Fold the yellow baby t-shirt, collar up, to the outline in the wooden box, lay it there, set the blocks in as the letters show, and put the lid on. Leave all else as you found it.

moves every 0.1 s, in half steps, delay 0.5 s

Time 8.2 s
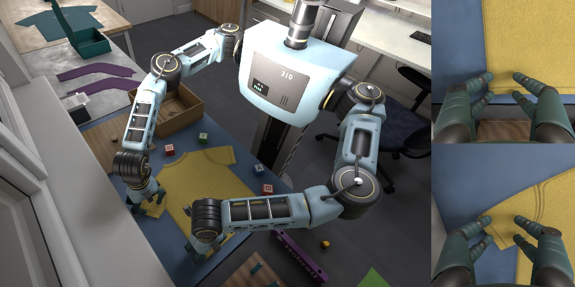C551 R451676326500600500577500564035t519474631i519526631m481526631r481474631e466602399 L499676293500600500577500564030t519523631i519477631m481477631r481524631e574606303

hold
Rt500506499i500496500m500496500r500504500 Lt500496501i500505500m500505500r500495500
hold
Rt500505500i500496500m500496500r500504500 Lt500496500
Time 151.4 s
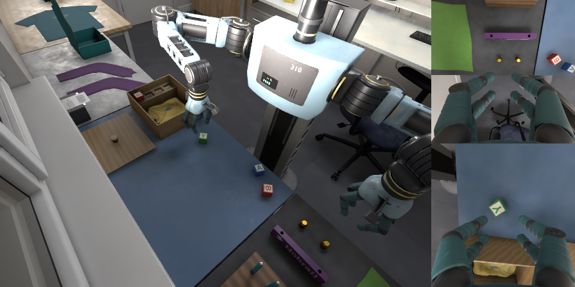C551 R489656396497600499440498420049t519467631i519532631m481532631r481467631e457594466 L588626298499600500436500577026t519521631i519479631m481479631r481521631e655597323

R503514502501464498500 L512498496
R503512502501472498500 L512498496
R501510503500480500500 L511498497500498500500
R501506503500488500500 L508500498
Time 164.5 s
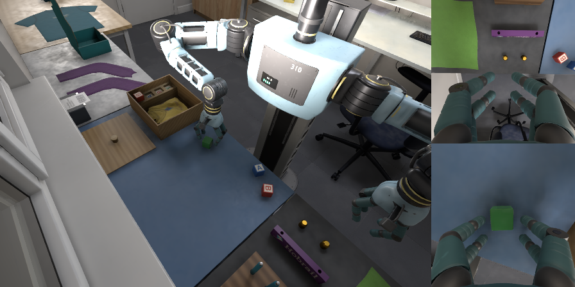C551 R500674396494599489410500543056t519464631i519536631m481536631r481464631e456604460 L593625295499600500436500577026t519521631i519479631m481479631r481521631e658598325

hold
Rt500505500i500495500m500495500r500505500
Rt500505500i500495500m500495500r500505500
Rt500505500i500495500m500495500r500505500
Rt500505500i500495500m500495500r500505500
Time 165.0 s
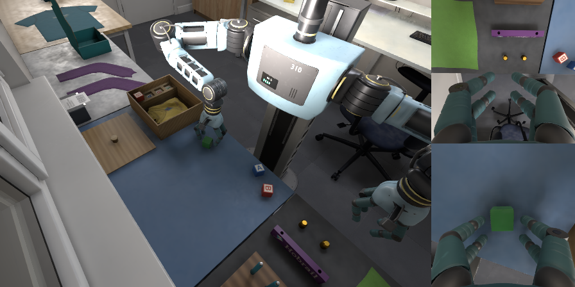C551 R500675396495599489410500543056t519464631i519536631m481536631r481464631e456605460 L593625295499600500436500577026t519521631i519479631m481479631r481521631e658598325

Rt500505500i500495500m500495500r500505500
Rt500505500i500495500m500495500r500505500
Rt500505500i500495500m500495500r500505500
Rt500505500i500495500m500495500r500505500
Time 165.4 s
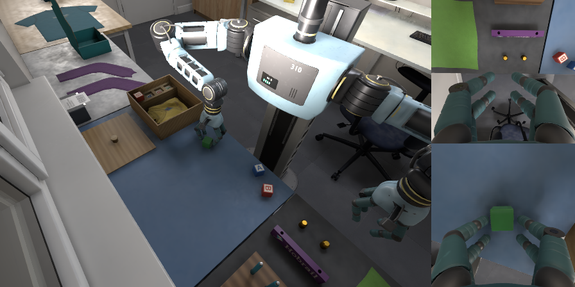C551 R500674396494599489410500543042t519471631i519529631m481530631r481471631e456605460 L593625295499600500436500577026t519521631i519479631m481479631r481521631e658598325

Rt500499500i500500499m500495500r500505500
Rt500499500m500495500r500505500
Rm500495500r500505500
Rm500495500r500505500
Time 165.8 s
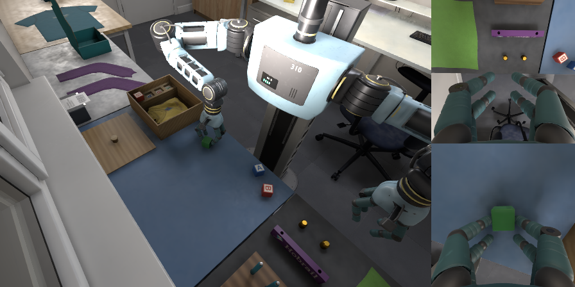C551 R500674396495599489410500543032t519476631i519525631m481525631r481476631e456605460 L593625295499600500436500577026t519521631i519479631m481479631r481521631e658598325

Ri500501500m500495500r500505500
Rm500495500r500505500
Rm500495500r500505500
Rm500495500r500505500
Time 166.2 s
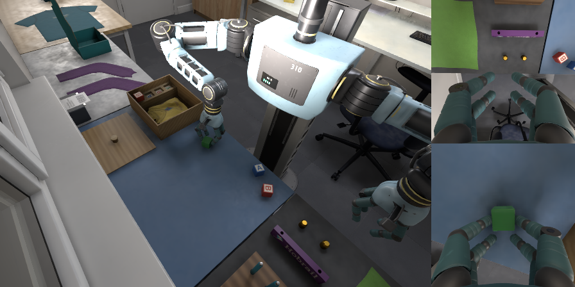C551 R500674396494599489410500543033t519476631i519525631m481519631r481481631e456605460 L593625295499600500436500577026t519521631i519479631m481479631r481521631e658598325

Rm500495500r500505500
Rm500495500r500505500
Rm500495500r500505500
Rt500502500m500499500r500501500
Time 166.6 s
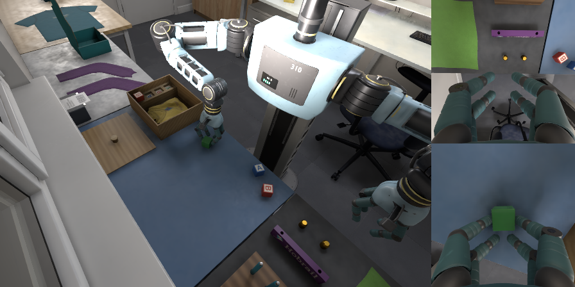C551 R500674396495599489410500543034t519476631i519526631m481513631r481488631e456605460 L593625295499600500436500577026t519521631i519479631m481479631r481521631e658598325

Rt500508498i500490498m500491496r500509496
Rt500505500i500496501m500497500r500503500
Rt500503500i500497500m500496499r500504499
Rt500508497i500488497m500488494r500512494
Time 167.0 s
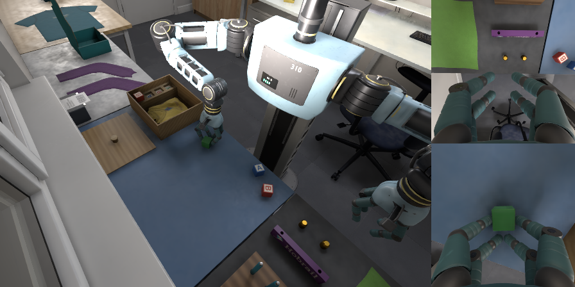C551 R500674396494599489410500543034t519476631i519526631m481508631r481492631e456605460 L593625295499600500436500577026t519521631i519479631m481479631r481521631e658598325

Rt500514494i500478492m500479488r500521488
Rt500516494i500475491m500477486r500523486
Ri500474490m500477486r500523486
hold
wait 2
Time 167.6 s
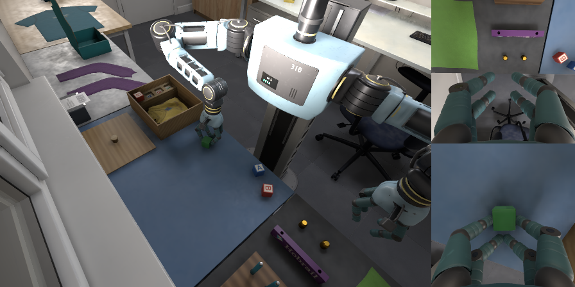C551 R500674396494599489410500543029t519480631i519525631m481506631r481494631e456605460 L593625295499600500436500577026t519521631i519479631m481479631r481521631e658598325

R501496503
R501492503
R499490502
R500486500501502498500
R503484499504506498500
R503482499507510497500
R504482498510514495500
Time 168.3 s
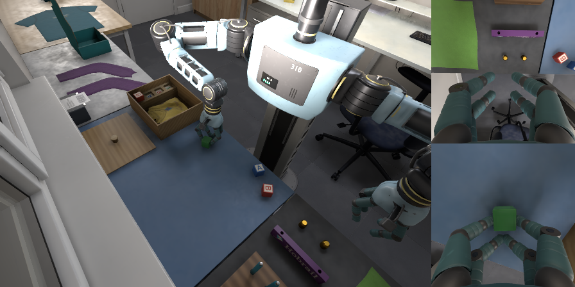C551 R500674396495599489410500543028t519480630i519524631m481505631r481495631e456604460 L593625295499600500436500577026t519521631i519479631m481479631r481521631e658598325

R503482495511516493500
R504484493511518493500
R507486493513518491500
R508488491513520491500
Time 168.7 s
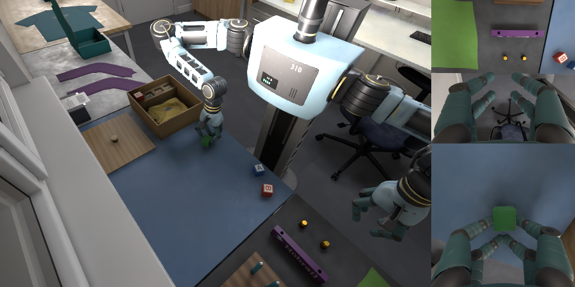C551 R500672396495599490410500544028t519480630i519524631m481505631r481495631e456604460 L593625295499600500436500577026t519521631i519479631m481479631r481521631e658598325

R506492490515522491500
R507494488516524489500e501494468
R508494486516524486500
R508494486514526485500
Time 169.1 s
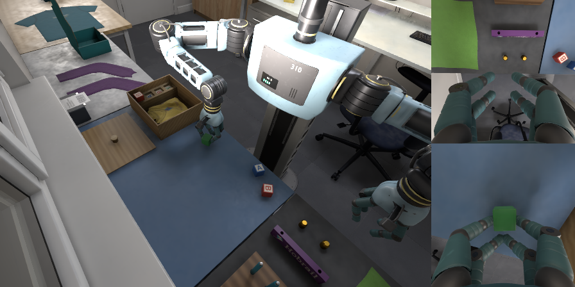C551 R501669395498600497415500553028t519480630i519524631m481505631r481495631e456603456 L593625295499600500436500577026t519521631i519479631m481479631r481521631e658598325

R507494485514526485500
R507496485515528483500
R508496484515528483500
R508496484514530481500
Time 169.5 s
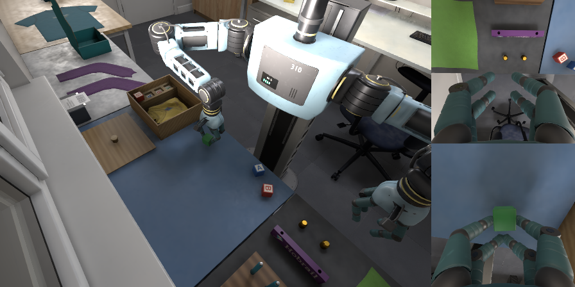C551 R503668393505600506423500564028t519480630i519524631m481505631r481495631e456602450 L593625295499600500436500577026t519521631i519479631m481479631r481521631e658598325

R508494484514530481500
R508494484513530480500
R508496484513530480500
R506496483511530479500
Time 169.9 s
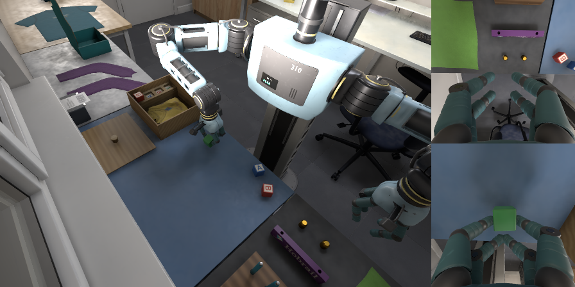C551 R504667390515598514434500575028t519480630i519524631m481505631r481495631e457603447 L593625295499600500436500577026t519521631i519479631m481479631r481521631e658598325

R505496484510532476500
R505496484510532476500
R504496486508532476500
R504496486508530476500
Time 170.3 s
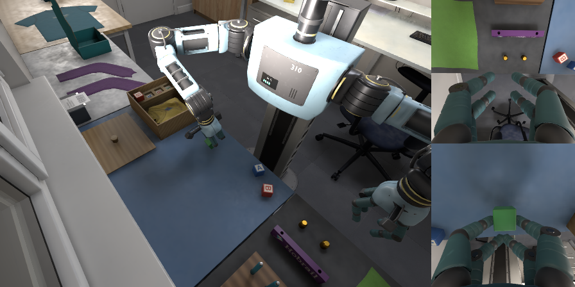C551 R506666387529594518448500585028t519480630i519524631m481505631r481495631e457605445 L593625295499600500436500577026t519521631i519479631m481479631r481521631e658598325

R504496486505530477500
R504496486505530477500
R503496488503530476500
R502498489503530476500
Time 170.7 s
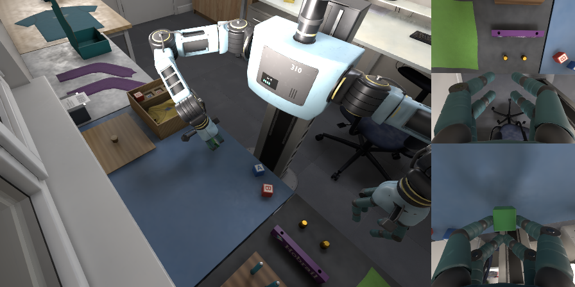C551 R507666384543588518462500593028t519480630i519524631m481505631r481495631e457607446 L593625295499600500436500577026t519521631i519479631m481479631r481521631e658598325

R502498489502528478500
R501498491502528478500
R501496491499526478500
R501498494498524480500
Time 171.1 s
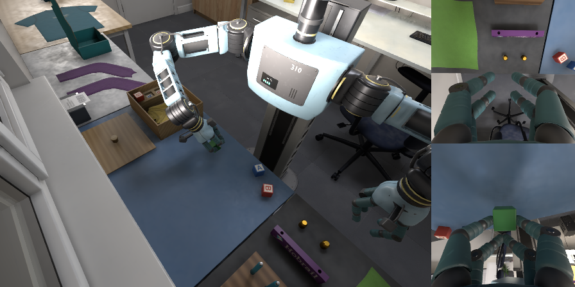C551 R508665381559580511482500598028t519480630i519524631m481505631r481495631e457610449 L593625295499600500436500577026t519521631i519479631m481479631r481521631e658598325

R500500496498524480500
R500502496497522482500t500514496i500474489
R499504497497522482500
R501508498498520485500
